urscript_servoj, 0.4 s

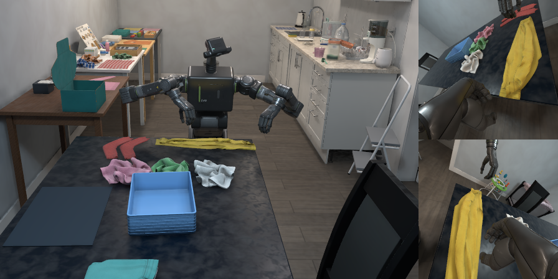R joints 98 52 -65 113 95 -74 0, 488 -133 893, -1 -1 -100, 47 88 -1, 29, tips 15 25 124, 21 69 125, 4 69 125, -13 69 122, -27 72 110. L joints 69 57 -28 102 88 -88 -16, 527 288 869, 0 0 -100, -64 77 0, 29, tips 15 -25 124, 21 -69 125, 4 -69 125, -12 -70 121, -27 -72 109. Torso joints 133. Base. Camera 2601 -64 1632, -93 2 -37, 2 100 2
servoj([1.7154, 0.9027, -1.1311, 1.9687, 1.6611, -1.2872, -0.0081]) # right
rq_move(178) # right
set_thumb([0.015, 0.025, 0.124]) # right
set_index([0.021, 0.069, 0.125]) # right
set_middle([0.004, 0.069, 0.125]) # right
set_ring([-0.013, 0.069, 0.122]) # right
set_little([-0.027, 0.072, 0.110]) # right
servoj([1.2013, 0.9968, -0.4904, 1.7887, 1.5311, -1.5329, -0.2794]) # left
rq_move(178) # left
set_thumb([0.015, -0.025, 0.124]) # left
set_index([0.021, -0.069, 0.125]) # left
set_middle([0.004, -0.069, 0.125]) # left
set_ring([-0.012, -0.070, 0.121]) # left
set_little([-0.027, -0.072, 0.109]) # left
set_torso([0.133])
set_base([0.000, 0.000, 0.0000])

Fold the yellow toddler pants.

servoj([1.7209, 0.8043, -1.1796, 2.0188, 1.4995, -1.2650, 0.2436]) # right
set_thumb([0.015, 0.024, 0.124]) # right
servoj([1.1859, 0.9795, -0.5070, 1.8391, 1.4854, -1.5080, -0.1997]) # left
rq_move(190) # left
set_thumb([0.015, -0.026, 0.124]) # left
set_index([0.021, -0.068, 0.125]) # left
set_middle([0.004, -0.068, 0.125]) # left
set_ring([-0.012, -0.069, 0.121]) # left
set_little([-0.027, -0.071, 0.109]) # left
set_base([0.000, 0.000, 0.0001])
